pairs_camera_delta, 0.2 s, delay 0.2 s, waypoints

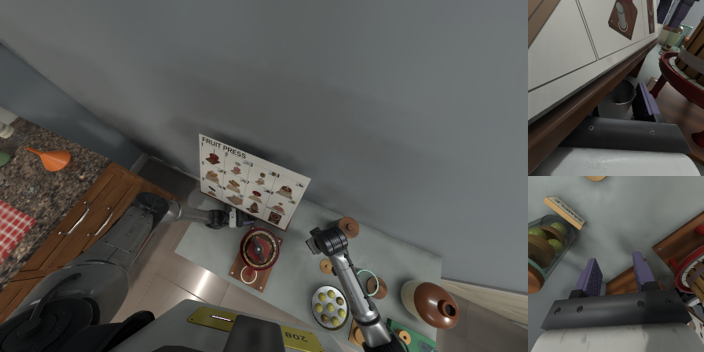R 209 264 712, 0 36 93, -86 47 -19, 50. L -60 187 838, 100 -8 5, 9 92 -37, 56. Base. Head 11 69. Camera 905, 0 -36 -93

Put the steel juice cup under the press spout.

R: position x=+0 y=+0 z=+0 | L: position x=-60 y=+15 z=-17 rotation rx=+0.1 ry=+0.4 rz=+0.9 grip=-10 | base forward=+0 left=+0 turn_left=+0.0
